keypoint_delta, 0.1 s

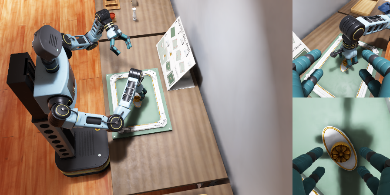R -50 1407 885, 1 100 1, 94 -1 -35, 56, tips 18 -36 131, 19 36 131, -19 36 131, -19 -37 131. L -123 1138 1030, 53 53 -66, -78 0 -63, 63, tips 19 40 131, 19 -39 131, -19 -39 131, -19 39 131. Base. Camera 1486, 1 85 53, 100 -1 0

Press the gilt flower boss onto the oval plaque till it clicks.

R495477489503499520511499517t500499500i500500500m500500500r500500500 L500500500503500503496500497t500500500i500500500m500500500r500501500 B500500500
